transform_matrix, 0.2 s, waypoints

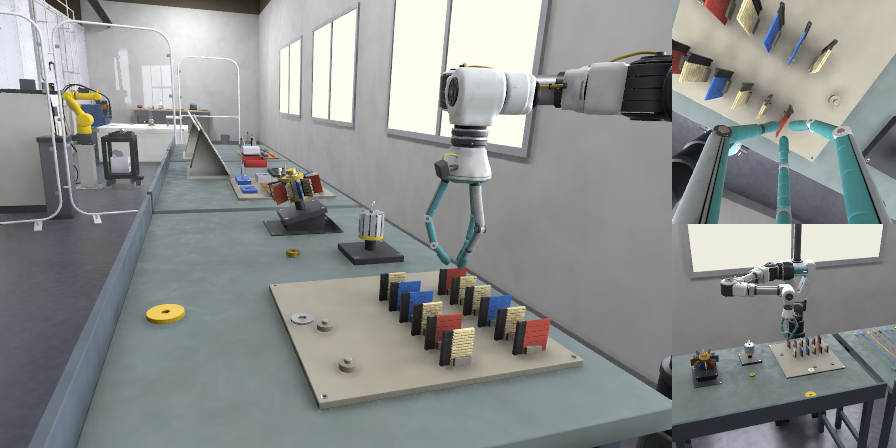R 429 -163 916, 0 0 -100, 10 -100 0, 17, tips 0 -15 199, 13 8 199, -13 7 200. Base. Camera 809 557 1179, -20 -95 -25, -98 20 4
matrix: 0.995 0.098 -0.002 0.429 0.098 -0.995 0.000 -0.163 -0.002 0.000 -1.000 0.916; gripper: 0.017; thumb: 0.000 -0.015 0.199; index: 0.013 0.008 0.199; middle: -0.013 0.007 0.200
base: 0.000 0.000 0.000

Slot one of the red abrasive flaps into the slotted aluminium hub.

matrix: 0.995 0.098 -0.003 0.427 0.098 -0.995 0.000 -0.163 -0.003 0.000 -1.000 0.899; gripper: 0.009; thumb: 0.000 -0.010 0.199; index: 0.009 0.005 0.199; middle: -0.008 0.005 0.200
base: 0.000 0.000 -0.001
